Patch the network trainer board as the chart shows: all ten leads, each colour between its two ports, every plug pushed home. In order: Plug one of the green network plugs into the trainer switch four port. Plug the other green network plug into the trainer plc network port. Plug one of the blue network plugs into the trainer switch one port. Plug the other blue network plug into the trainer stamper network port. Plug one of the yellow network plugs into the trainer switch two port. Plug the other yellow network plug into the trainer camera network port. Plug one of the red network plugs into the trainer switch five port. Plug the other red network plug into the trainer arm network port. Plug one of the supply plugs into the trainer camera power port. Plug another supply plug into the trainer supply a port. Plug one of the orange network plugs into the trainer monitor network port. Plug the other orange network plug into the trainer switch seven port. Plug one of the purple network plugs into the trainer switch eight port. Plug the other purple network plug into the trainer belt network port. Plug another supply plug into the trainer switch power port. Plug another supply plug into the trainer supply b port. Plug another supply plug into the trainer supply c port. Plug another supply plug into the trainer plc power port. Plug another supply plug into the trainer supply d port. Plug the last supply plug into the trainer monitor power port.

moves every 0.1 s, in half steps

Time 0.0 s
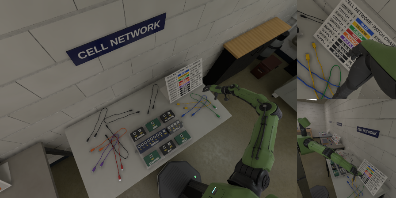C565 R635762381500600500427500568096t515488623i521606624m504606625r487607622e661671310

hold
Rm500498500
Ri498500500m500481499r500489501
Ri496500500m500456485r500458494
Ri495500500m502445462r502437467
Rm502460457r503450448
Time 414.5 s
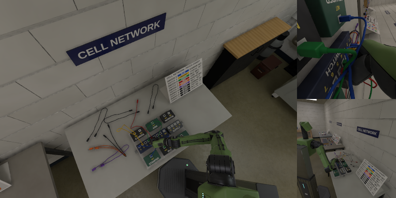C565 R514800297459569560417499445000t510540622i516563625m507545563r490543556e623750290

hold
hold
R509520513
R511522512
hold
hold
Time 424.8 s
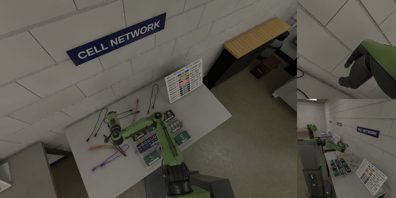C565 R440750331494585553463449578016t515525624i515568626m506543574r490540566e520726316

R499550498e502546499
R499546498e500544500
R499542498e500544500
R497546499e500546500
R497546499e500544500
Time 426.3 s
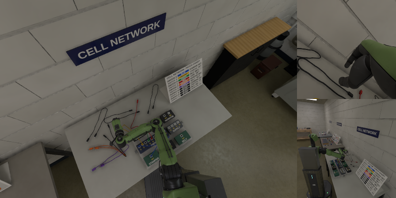C565 R440787331494585553463449578016t515525624i515568626m506543574r490540566e520763316

R499514498e498518501
hold
hold
R506500521498514507500
R512498543497528514500
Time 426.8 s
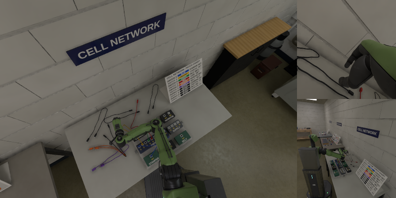C565 R441787334495585553471448580016t515525624i515568626m506543574r490540566e520766316

R513498551498532518500
R515498550499532520500
R516496547499532520500
R516496547498532518500
R518498547500532517500
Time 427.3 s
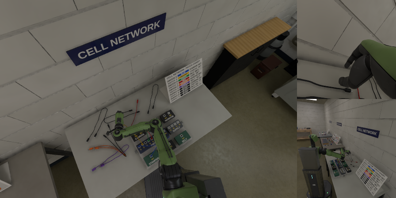C565 R444787347496585552505448585016t515525624i515568626m506543574r490540566e518765316

R520500546501532519500
R520500546501532519500
R519498544501532519500
R519500544501532519500
R519502544501530519500
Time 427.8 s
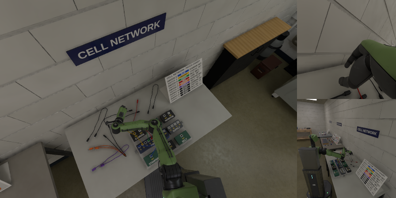C565 R450787360496585553540452579016t515525624i515568626m506543574r490540566e516765315

R521502543500530517500
R523502543501532519500
R524506540501532519500
R525508538501532519500
R525510533500532517500
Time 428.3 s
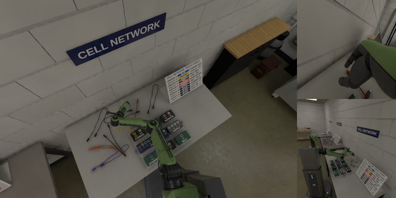C565 R456789371497584554569462562016t515525624i515568626m506543574r490540566e512765314

R527512531500532517500
R526514529500532517500
R527514526500532517500
R526514522500532517500
R526516518500532517500
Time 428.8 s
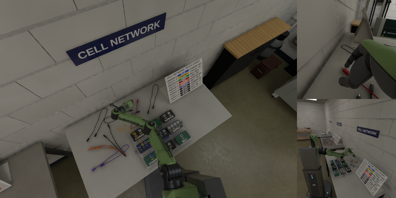C565 R463793379500584554589476538016t515525624i515568626m506543574r490540566e508765313

R525518516500532517500
R526518512500534517500
R527516509501534515500
R526514505501532515500
R524514501501534515500
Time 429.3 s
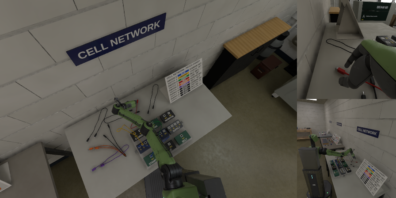C565 R470797381504584554599490508016t515525624i515568626m506543574r490540566e502764311

R523516498499534513500
R522516496499534513500
R521514492501534513500
R521512488500534511500
R520512484499532509500
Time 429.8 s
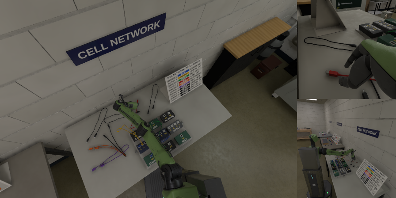C565 R476801379512585551597501475016t515525624i515568626m506543574r490540566e497761309

R513508489500520504500
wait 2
R500498500500500500500
R501500502502500499500
R504508511509496496500
R509518522517490494500
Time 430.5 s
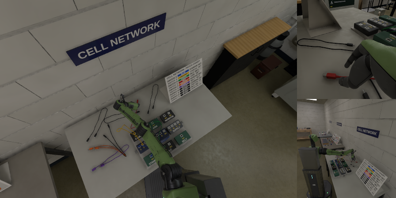C565 R478803379514584553596503471016t515525624i515568626m506543574r490540566e496761309

R510524526521486492500
R510524526521484492500
R509524522517486494500
R506522517513488495500
R504522511507490497500
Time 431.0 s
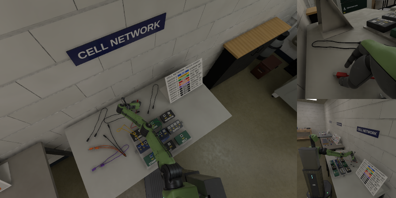C565 R480809386511573567599500484016t515525624i515568626m506543574r490540566e502767309

R503520507504494499500
R502516506502496499500
R501512504
hold
R500502500500500500500
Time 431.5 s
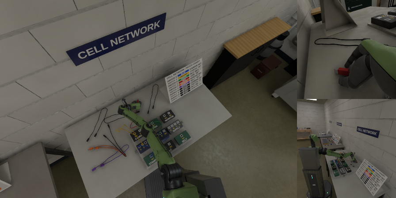C565 R481813388509572569599500487016t516525624i515568626m506543574r490540566e503769309

Rt499500500
Ri500501500
hold
hold
Rt498500500i499501500
